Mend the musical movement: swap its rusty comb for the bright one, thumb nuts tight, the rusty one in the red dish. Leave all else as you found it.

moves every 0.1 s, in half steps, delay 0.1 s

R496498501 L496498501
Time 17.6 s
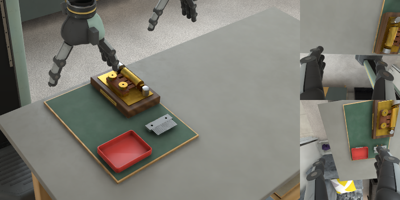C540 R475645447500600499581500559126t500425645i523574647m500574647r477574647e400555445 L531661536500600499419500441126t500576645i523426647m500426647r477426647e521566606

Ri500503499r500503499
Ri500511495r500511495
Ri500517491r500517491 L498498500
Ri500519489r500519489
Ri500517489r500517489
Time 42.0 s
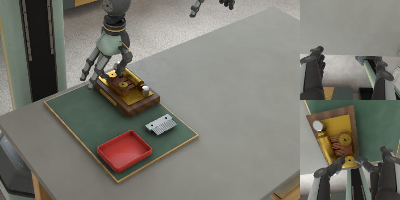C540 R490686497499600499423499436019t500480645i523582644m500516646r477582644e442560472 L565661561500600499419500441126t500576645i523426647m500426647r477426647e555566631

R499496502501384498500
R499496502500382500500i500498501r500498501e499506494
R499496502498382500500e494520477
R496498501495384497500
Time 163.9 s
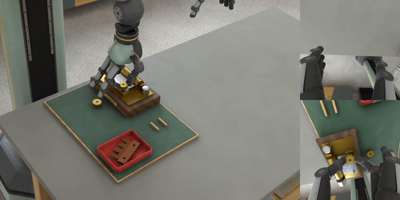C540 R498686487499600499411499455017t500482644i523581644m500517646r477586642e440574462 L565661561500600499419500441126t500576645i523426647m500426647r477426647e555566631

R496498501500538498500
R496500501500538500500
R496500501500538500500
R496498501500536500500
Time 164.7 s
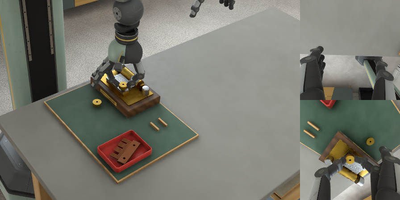C540 R498686487500600500401500514017t500482644i523579645m500517646r477586642e438578460 L565661561500600499419500441126t500576645i523426647m500426647r477426647e555566631

R498500500500538502500
R498498500501538504500
R498500500501538504500
R498500500503536503500
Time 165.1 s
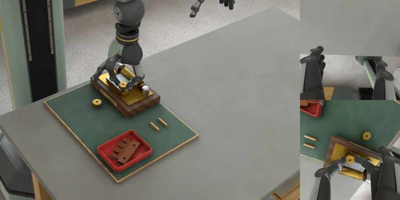C540 R498686487498600501409498542016t500482644i523579645m500517646r477587642e438581459 L565661561500600499419500441126t500576645i523426647m500426647r477426647e555566631

R496498501503536503500
R496500501503538503500
R498500500503538503500
R496500501503538503500
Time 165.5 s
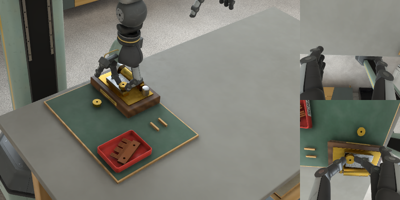C540 R498686487496600503424495565016t500482644i523579645m500517646r477587642e438584458 L565661561500600499419500441126t500576645i523426647m500426647r477426647e555566631

R496500501502538501500
R496500501502536501500
R496500501502528501500
R496500501502520501500
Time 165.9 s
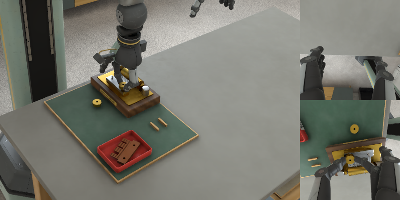C540 R498686487496600506445492583016t500483644i523579645m500517646r477587642e437587456 L565661561500600499419500441126t500576645i523426647m500426647r477426647e555566631

R499500502502514501500
R499500502502512501500
R496500501502512500500
R496500501500514500500e500500500
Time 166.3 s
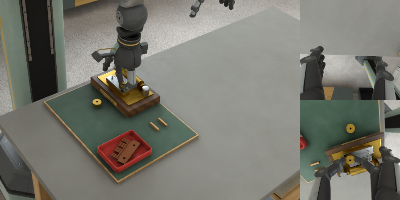C540 R498686487496600508456491589017t500483644i523579645m500517646r477587642e436588456 L565661561500600499419500441126t500576645i523426647m500426647r477426647e555566631

R497500503500514502500
R498498500500496500500
hold
Ri500498500m500468482
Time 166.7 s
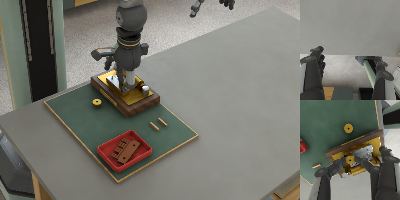C540 R498686487496600509460490591017t500483644i523579645m500517646r477587641e436588456 L565661561500600499419500441126t500576645i523426647m500426647r477426647e555566631

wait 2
Rt500514494m500478490r500501499
Rt500503499i500501500m500494498r500501500
Rt500499500m500501500
Rr500501499
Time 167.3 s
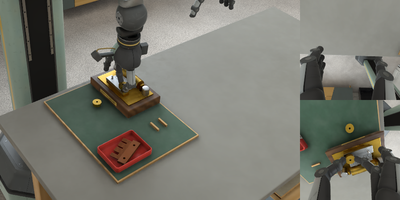C540 R498686487496600509458491590018t500482644i523578645m500518646r477586642e436588456 L565661561500600499419500441126t500576645i523426647m500426647r477426647e555566631

Rt500499500
Rt500499500m500500499
Rt500496500m500503500
Rt500492500i500510495m500507500r500506496
Rt500492500i500516491r500511492
Rt500495500i500519489m500504500r500512491
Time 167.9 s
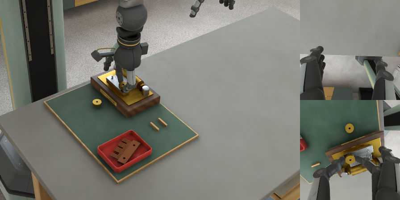C540 R498686487496600509459490591026t500478644i523580644m500522646r477587641e436588456 L565661561500600499419500441126t500576645i523426647m500426647r477426647e555566631

Ri500513491m500501500r500511492
Ri500510492
Rr500504496
Rr500502498
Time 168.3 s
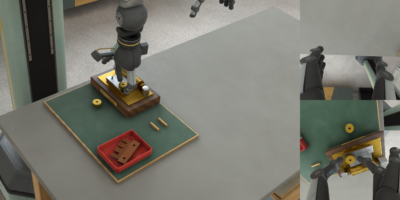C540 R498686487496600509459490591035t500473644i523598633m500526646r477600631e436588456 L565661561500600499419500441126t500576645i523426647m500426647r477426647e555566631

Ri500502498
hold
R496494501
R496480501500500498500e499478504
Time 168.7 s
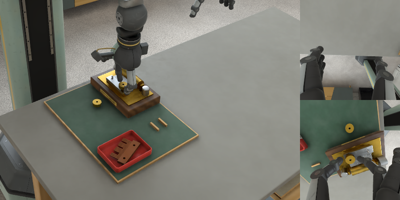C540 R498686487496600509459490591035t500473644i523602629m500526646r477602629e436588456 L565661561500600499419500441126t500576645i523426647m500426647r477426647e555566631

R491470498500496498500e493462504
R469472491500486498500
R445482485498472499500
R426494478498456499500
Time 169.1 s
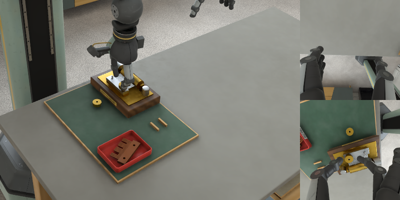C540 R494680485497600508452492587035t500473644i523602629m500526646r477602629e433582455 L565661561500600499419500441126t500576645i523426647m500426647r477426647e555566631

R422510477498448499500
R442534484498452499500
R469546491500462498500
R487540499500474498500
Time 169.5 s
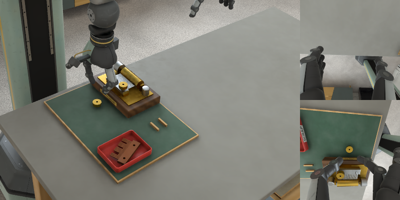C540 R481685481496600504424494565035t500473644i523602629m500526646r477602629e423580450 L564661561500600499419500441126t500576645i523426647m500426647r477426647e555566631

R496528501498484499500e505522497
hold
R496502501500498500500
hold
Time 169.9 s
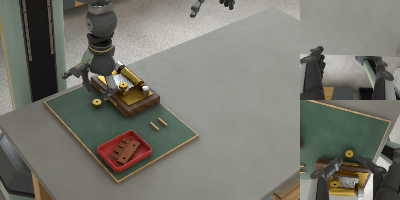C540 R480690481496600503418495557035t500473644i523602629m500526646r477602629e424584450 L565661561500600499419500441126t500576645i523426647m500426647r477426647e555566631

hold
hold
R498512500
R498526500
R498530499
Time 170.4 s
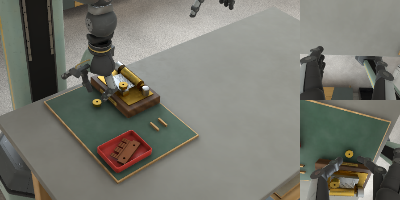C540 R480691481496600503418495557035t500473644i523602629m500526646r477602629e424585450 L565661561500600499419500441126t500576645i523426647m500426647r477426647e555566631

R498526499
R496522501
R496518501
R498512500
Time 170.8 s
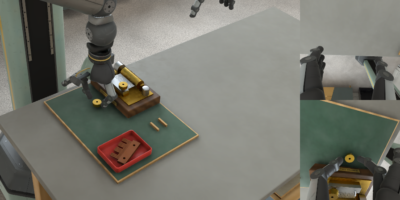C540 R480697481496600503418495557035t500473644i523602629m500526646r477602629e425589449 L565661561500600499419500441126t500576645i523426647m500426647r477426647e555566631

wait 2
Rt500500501m500499500
Rt500504501m500495500
Rt500507500
Rt500504500m500495500
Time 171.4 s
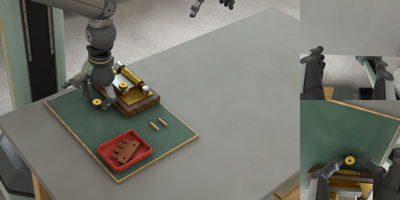C540 R480699481496600503418495557033t500474645i523602629m500525646r477602629e426590449 L565661561500600499419500441126t500576645i523426647m500426647r477426647e555566631

Rt500505500m500495500
Rt500505500m500495500
hold
Rt500503499i500500501m500496499
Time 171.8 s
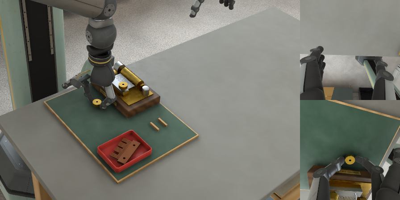C540 R480699481496600503418495557023t500478645i523602629m500519647r477602629e426590449 L565661561500600499419500441126t500576645i523426647m500426647r477426647e555566631

R496500501t500506498i500497503m500491497r500496504
Rt500510496i500494505m500486494r500494505
Ri500494505r500494505
Ri500494505m500487495r500494505
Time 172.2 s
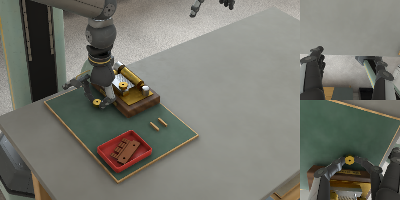C540 R480699481496600503418495557018t500480645i523599632m500516646r477598633e426590449 L565661561500600499419500441126t500576645i523426647m500426647r477426647e555566631

Rt500510497i500494505r500494505
Ri500493505r500493505
Ri500493505
R498496500i500494504
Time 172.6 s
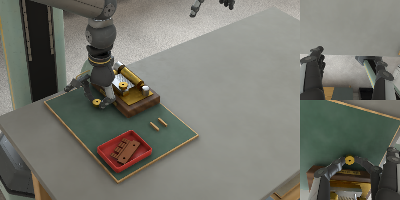C540 R480699481496600503418495557018t500480645i523592638m500516646r477591639e426590449 L565661561500600499419500441126t500576645i523426647m500426647r477426647e555566631

R498478500i500494504r500496503
R498458500500494500500r500495503
R498454500500468500500
R498458500500438500500i500499500r500499500
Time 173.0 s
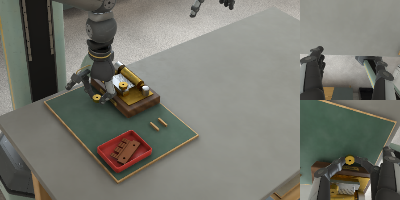C540 R480693481496600503415495553018t500481645i523586642m500516646r477586642e425587449 L565661561500600499419500441126t500576645i523426647m500426647r477426647e555566631

R498462500500412498500r500499500e508452516
R498468500501398498500r500498501e509450518
R499472502502392500500i500497501r500496502
R498474507500390500500i500496502r500496502
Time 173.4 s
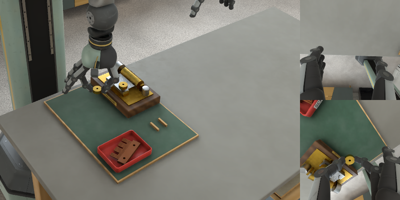C540 R480686481495600500401495488018t500481645i523585642m500516646r477584643e426577452 L565661561500600499419500441126t500576645i523426647m500426647r477426647e555566631

R499478513500392498500
R502482516501390498500i500495502r500497501
R503488518500390500500e512466524
R503492520500390500500e515466525
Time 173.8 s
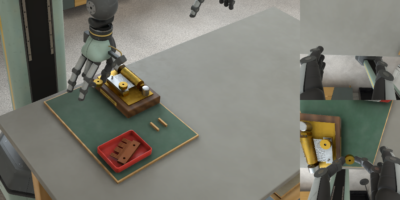C540 R481682484497600496441495419018t500481645i523579644m500516646r477580644e428569456 L565661561500600499419500441126t500576645i523426647m500426647r477426647e555566631

R504492522500390498500r500498501e512472522
R504494524501390498500e511476520
R502498524502400500500
R502498522500414500500
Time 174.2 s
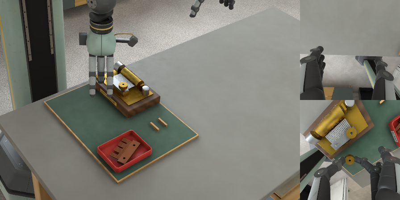C540 R482681488501600495519495402018t500481645i523577645m500516646r477578645e430563461 L565661561500600499419500441126t500576645i523426647m500426647r477426647e555566631

R502498516500436498500
R501498510501456498500
R497498505500478500500
hold
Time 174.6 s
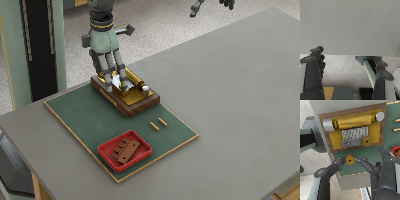C540 R483681491504600496558495419018t500481645i523577645m500516646r477577645e432560464 L565661561500600499419500441126t500576645i523426647m500426647r477426647e555566631

hold
hold
hold
R511500510
R523498519
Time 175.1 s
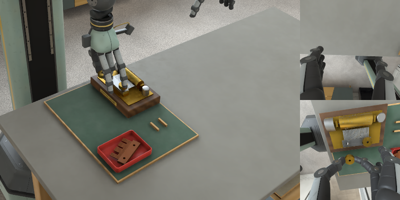C540 R483681492503600496559495419018t500481645i523577645m500516646r477577645e432560464 L565661561500600499419500441126t500576645i523426647m500426647r477426647e555566631

R529498524
R526500522
R516504514
R506508507
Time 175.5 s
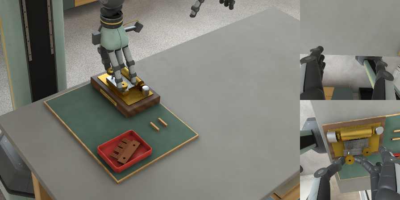C540 R490681496503600496559495420018t500481645i523577645m500516646r477577645e437561467 L565661561500600499419500441126t500576645i523426647m500426647r477426647e555566631

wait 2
R498498500
hold
R498500500
R498502500
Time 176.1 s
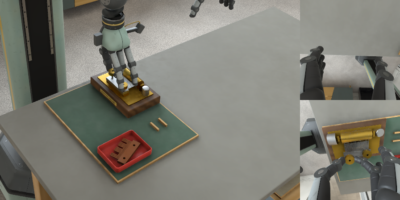C540 R490682497503600496559495419018t500481645i523577645m500516646r477577645e439562468 L565661561500600499419500441126t500576645i523426647m500426647r477426647e555566631

R498506500
R498508500
R496510501
R496510501
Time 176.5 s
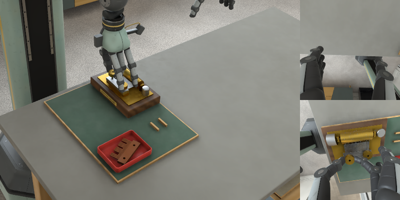C540 R490684497503600496559495419018t500481645i523577645m500516646r477577645e440563468 L565661561500600499419500441126t500576645i523426647m500426647r477426647e555566631

R498508500
hold
R498500500
hold
hold
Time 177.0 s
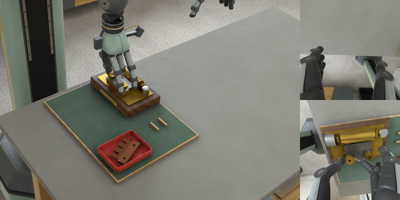C540 R490686497503600496559495419018t500481645i523577645m500516646r477577645e440564468 L565661561500600499419500441126t500576645i523426647m500426647r477426647e555566631

R498500500502526500500
R498498500502556501500
R498498499505584503500
R498500499507604502500e493528479
